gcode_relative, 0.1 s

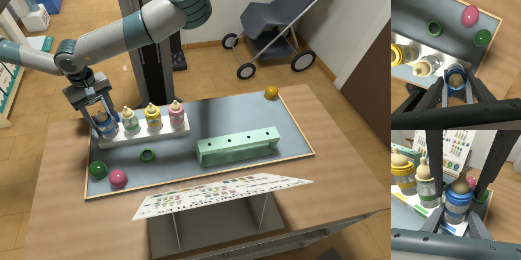R 524 -149 68, 74 42 -53, 49 -87 0, 57. L 525 -147 133, 0 0 -100, 58 -82 0, 68. Base. Camera 1077 115 764, -59 8 -80, 12 99 1

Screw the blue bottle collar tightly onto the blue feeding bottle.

T1 G91 G1 X0.0 Y0.0 Z0.0 A0.0 B0.0 C0.0 S53.7
T2 G91 G1 X0.6 Y0.4 Z-0.2 A-0.1 B0.1 C11.1 S68.1
